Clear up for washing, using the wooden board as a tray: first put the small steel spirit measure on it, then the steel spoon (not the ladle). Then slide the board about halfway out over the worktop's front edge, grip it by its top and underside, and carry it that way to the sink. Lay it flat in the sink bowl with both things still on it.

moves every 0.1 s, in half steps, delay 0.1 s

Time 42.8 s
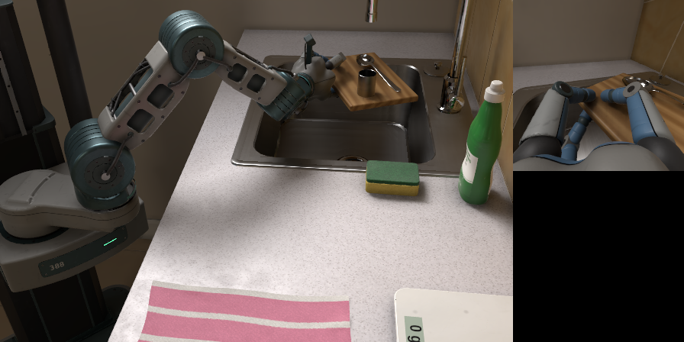C535 R541650569547517587559567455021t500480654i518500654m500521654r480500654e469594482

Ri476504484r522504486
R498496499i476504484r522504486
Ri476504485r522504487
Ri476504485r522504487
Ri476504485r522504487
Ri476504485r522504487
Ri476504485r522504487
R498502499i476504485r522504487
R500512500496500498500i476504485r522504487
R502530501495500502500i476504485r522504487
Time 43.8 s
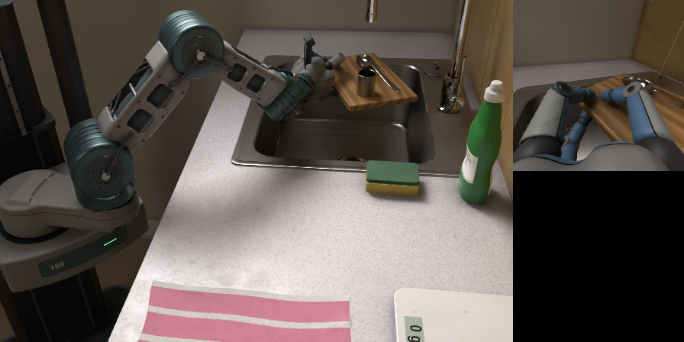C535 R541651569547518587559567455021t500480654i518500654m500521654r480500654e469594482

R503546503494502504500i476504485r522504487
R502556505494502504500i476504485r522504487
R500560504494502504500i476504484r522504487
R501562503491502505500i476504484r522504487
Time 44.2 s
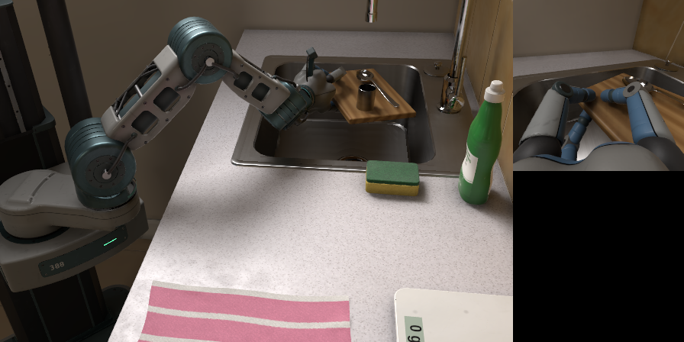C535 R541663570547522585555568452021t500480654i518500654m500521654r480500654e473600485

R503562503491502505500i476504484m501468477r522505487
R502556505491502505500i476504484r522505487
R501550503491502505500t500512494i476504484r522505487
R501544503493502506500i476504484r522505487
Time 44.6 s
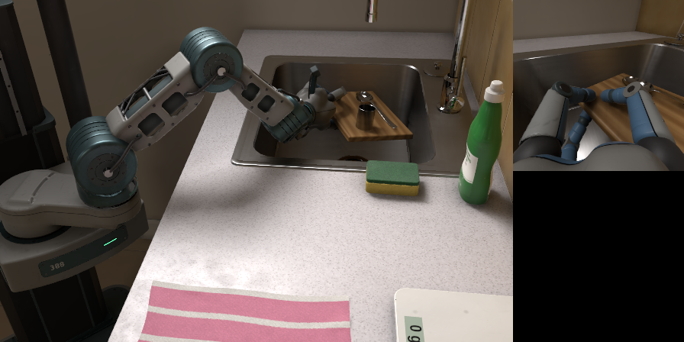C535 R542676571546529584550569448021t500480654i518500654m500521654r480500654e477605488

R501544503493502508500i476504484r522505487
R501544503491502507500i476505484r522505487
R501540503491502505500i476505484r522505487
R500536504492502503500i476505484r522505487
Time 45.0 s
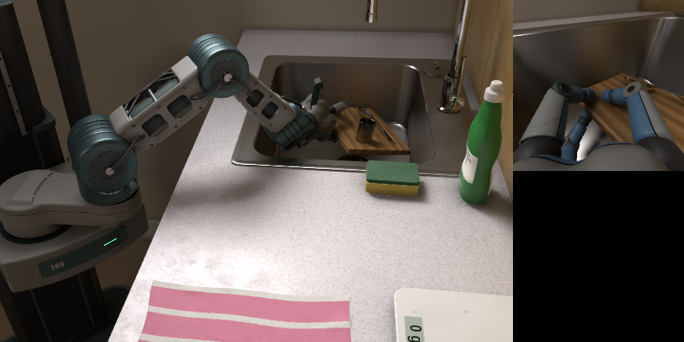C535 R542686572545536582545570445021t500480654i518500654m500521654r480500654e479610491

R502528501i476505484r522505487
R500520500i476505484r522505487
R498514499i476505484r522505487
R498508499499502502500i476505484r522505487
